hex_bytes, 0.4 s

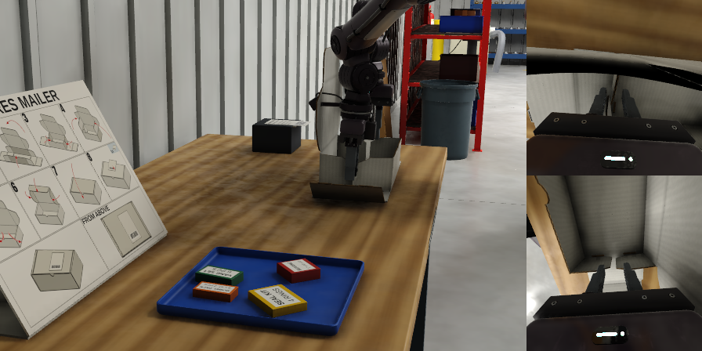R 257 317 1757, 0 100 0, -97 0 25, 34. L 190 360 1529, -4 100 1, 24 0 97, 28. Base. Camera 400, 0 23 97, 100 0 0

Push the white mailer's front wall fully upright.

800800800800800800AC87CA7F87E97FD5667FEBE1800800800
